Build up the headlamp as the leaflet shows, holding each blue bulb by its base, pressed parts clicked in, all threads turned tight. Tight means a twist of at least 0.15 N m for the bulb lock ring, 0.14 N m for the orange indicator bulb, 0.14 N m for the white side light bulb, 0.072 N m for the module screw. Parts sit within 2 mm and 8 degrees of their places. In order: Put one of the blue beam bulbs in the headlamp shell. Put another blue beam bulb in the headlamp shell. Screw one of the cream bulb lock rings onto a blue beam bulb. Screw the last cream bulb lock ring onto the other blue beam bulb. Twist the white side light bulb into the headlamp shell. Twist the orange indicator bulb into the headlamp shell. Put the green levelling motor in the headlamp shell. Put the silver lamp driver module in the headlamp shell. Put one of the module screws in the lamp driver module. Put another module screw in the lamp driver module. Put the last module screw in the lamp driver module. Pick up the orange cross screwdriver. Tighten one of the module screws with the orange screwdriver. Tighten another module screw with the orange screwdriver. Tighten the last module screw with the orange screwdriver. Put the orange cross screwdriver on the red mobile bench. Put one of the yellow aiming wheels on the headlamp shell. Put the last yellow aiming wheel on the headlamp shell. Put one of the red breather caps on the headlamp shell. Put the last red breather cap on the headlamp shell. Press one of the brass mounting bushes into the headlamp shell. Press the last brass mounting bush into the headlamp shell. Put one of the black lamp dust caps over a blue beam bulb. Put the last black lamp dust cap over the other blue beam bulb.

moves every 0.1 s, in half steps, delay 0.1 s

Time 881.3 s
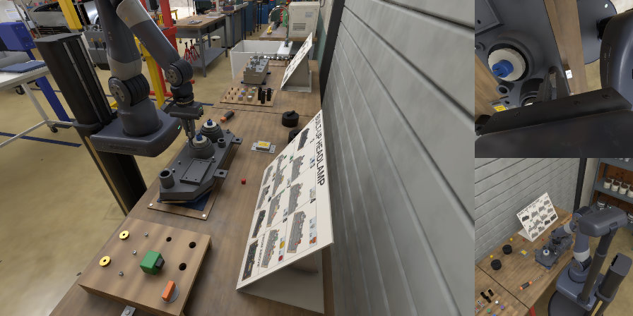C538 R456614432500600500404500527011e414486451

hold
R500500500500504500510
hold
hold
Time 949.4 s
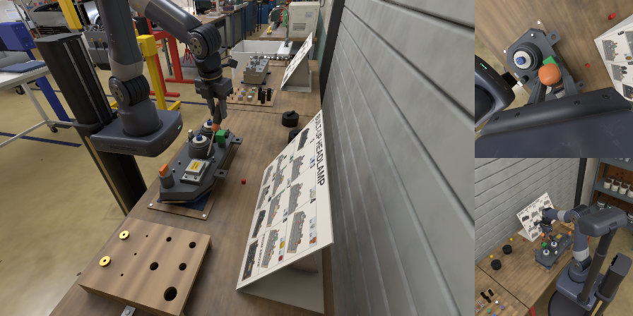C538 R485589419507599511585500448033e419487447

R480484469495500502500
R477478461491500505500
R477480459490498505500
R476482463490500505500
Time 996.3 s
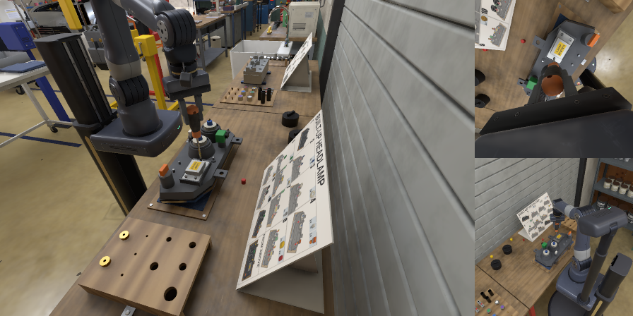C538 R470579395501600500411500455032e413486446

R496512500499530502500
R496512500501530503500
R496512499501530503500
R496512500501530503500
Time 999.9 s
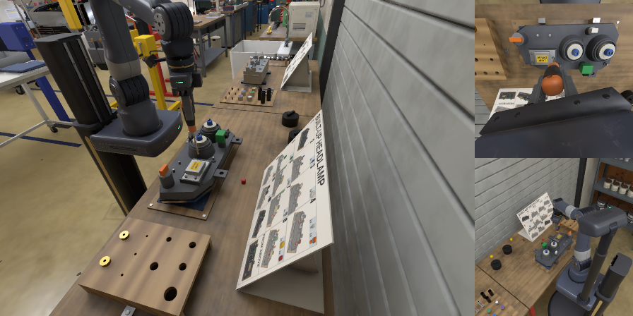C538 R468575398499600500477500597032e410485449

R498498499500398500500
R498500499500398500500
R499500502500396500500
R499498502500396500500
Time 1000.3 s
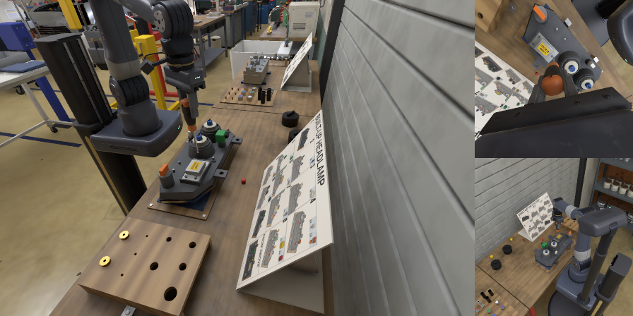C538 R468575398499600500415500552032e410485449

R500498500500398500500
R500500500500398500500
R500500500500396500500
R500500500500398500500
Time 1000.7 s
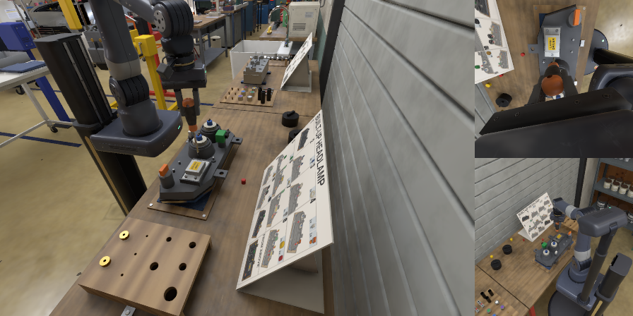C538 R468575398500600499403500476032e410485450

R500498500500396500500
R500498500500398500500
R500498500500394500500
R500500500500396500500
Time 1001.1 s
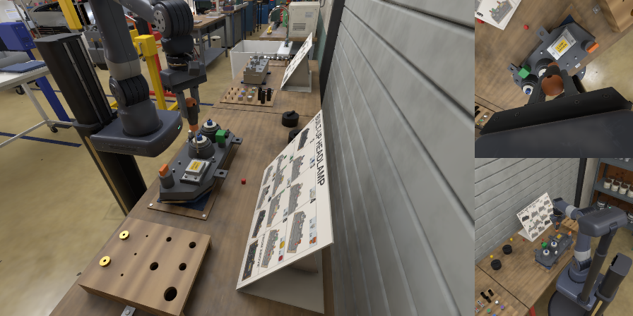C538 R469575398500600500449500414032e410485450

R499500502500396500500
R497500501500396500500
R500498500500394500500
R500498500500394500500
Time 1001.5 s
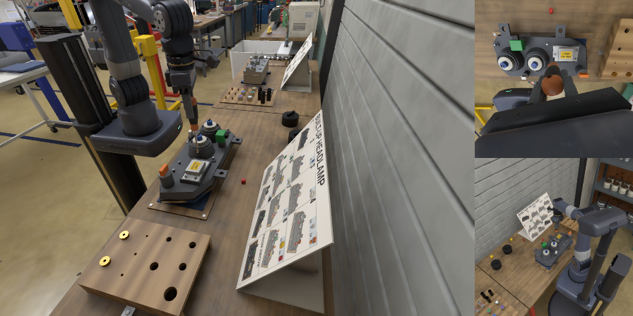C538 R468575398500600500525500403032e410485450

R500500500500396500500
R499500502500398500500
R500500500498396499500
R500498500498396499500
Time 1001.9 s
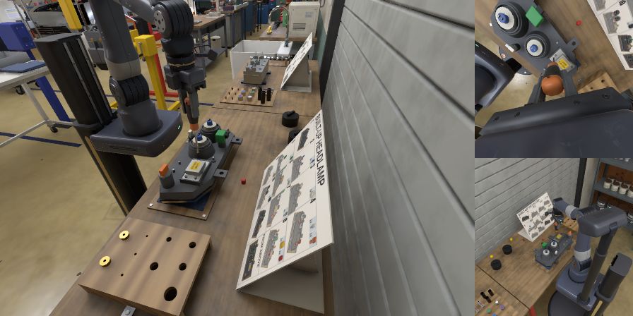C538 R469575398500600500587500450032e410485450

R499498502500396500500
R500500500500398500500
R500500500500400500500
R498500499500422500500
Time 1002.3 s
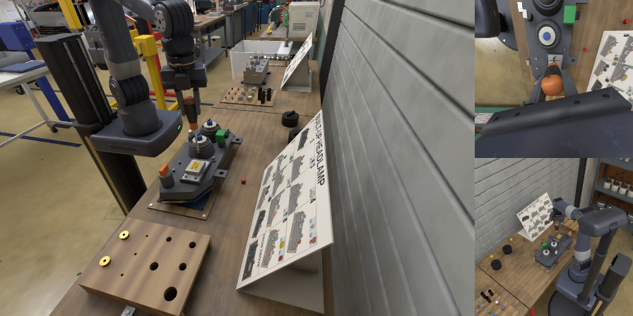C538 R469575398500600500597500526032e410485450

R498502499500446500500
R500502500500470500500
R500500500500486500500
hold
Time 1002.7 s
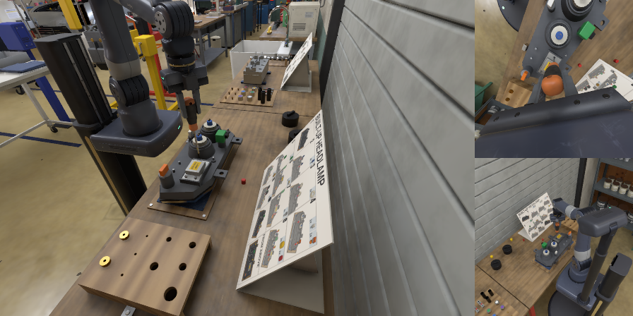C538 R469575398500600500581500558032e410485449

hold
hold
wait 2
R501510496
R503520493
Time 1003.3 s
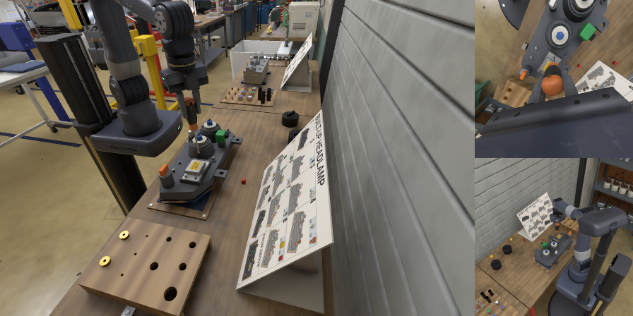C538 R469576398500600500581500559032e411485449

R503520493
R500516496
R498508499
hold
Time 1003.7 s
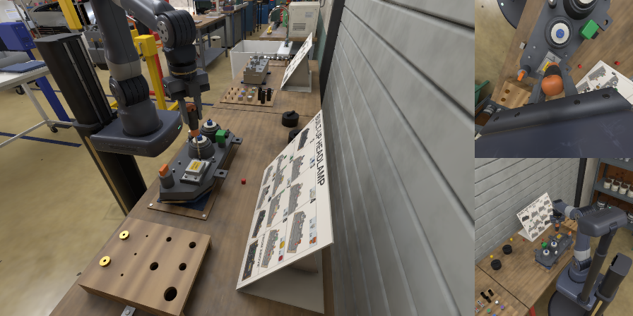C538 R469580397500600500581500559032e412486447

hold
R500502500500534500500
R500502500500570500500
R500502500500586500500
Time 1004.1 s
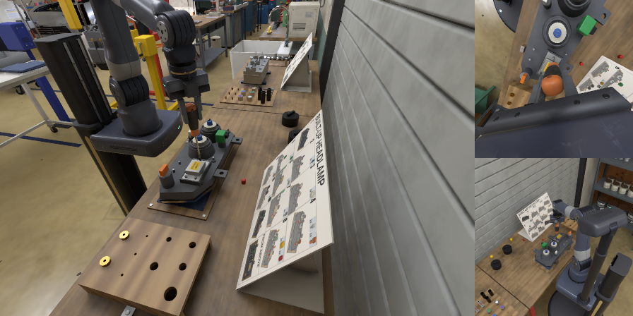C538 R469580397500600500593500537032e412486447

R502502501500586500500
R502502501500584500500
R500502500500586500500
R500502500500586500500
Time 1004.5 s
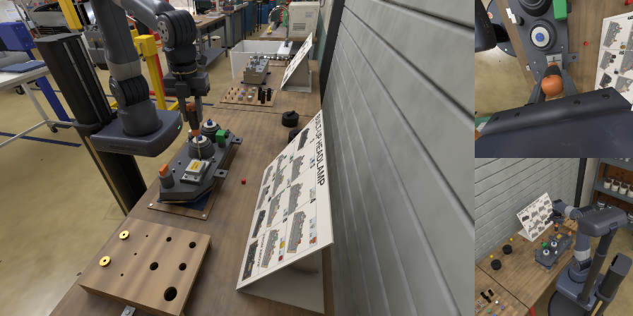C538 R470580397500600500596500473032e412486448

R501502498500586500500
R501500498500586500500
R501500498500584500500
R500500500500478500500
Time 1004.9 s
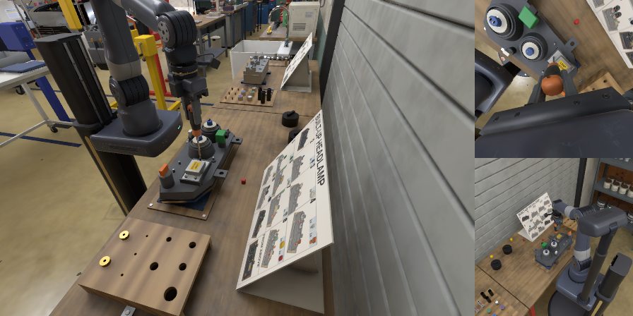C538 R470580397500600500561500421032e412486447

hold
hold
hold
hold
R498502499500524500500
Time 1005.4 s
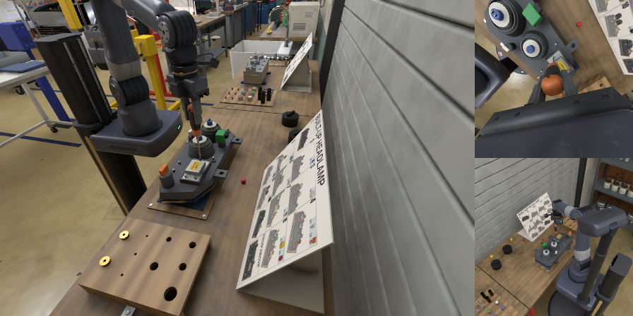C538 R470580397500600500578500438032e412486447

R498502499500546500500
R500504500500534500500
hold
hold
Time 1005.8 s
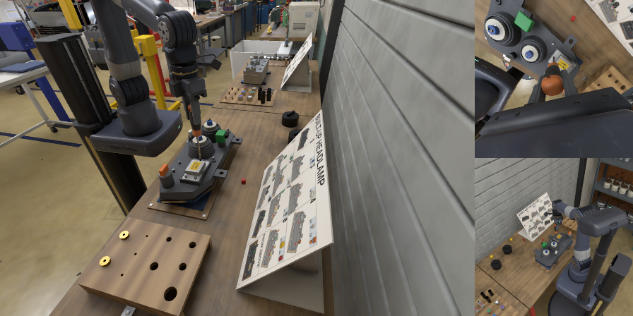C538 R470580397500600500563500422032e412486447

hold
R498484499500490500500
R498466499500478500500
R496462494500468500500
R491476486500456500500
